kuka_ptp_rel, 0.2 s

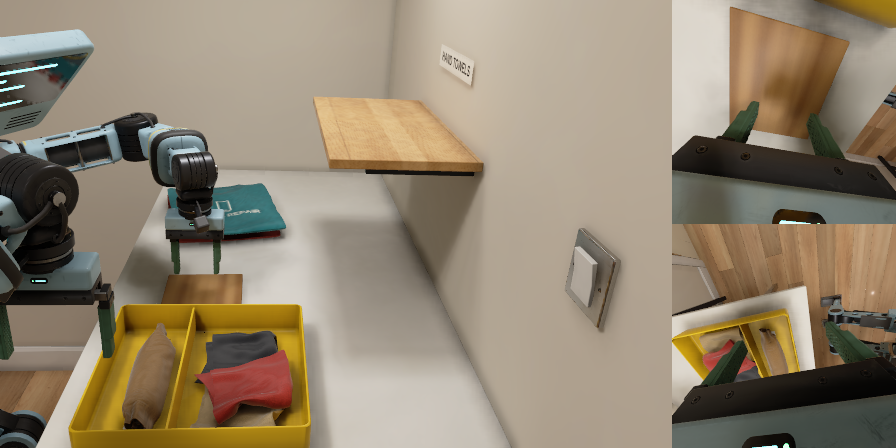R joints 147 68 -79 113 112 -115 -39, 418 -355 203, 0 1 -100, -100 0 0, 110. L joints 135 28 -92 95 99 -92 -23, 536 115 67, -1 1 -100, -100 -1 1, 68. Torso joints 276. Base. Camera 669 -1016 661, 12 91 -40, 99 -11 5

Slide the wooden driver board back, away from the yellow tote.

R: PTP_REL {A1 -0.04, A2 0.07, A3 -0.01, A4 0.04, A5 -0.02, A6 0.04, A7 -0.04}
L: PTP_REL {A1 3.11, A2 4.96, A3 0.36, A4 4.46, A5 2.77, A6 -2.11, A7 -0.74}
L: GRIP(76.8)
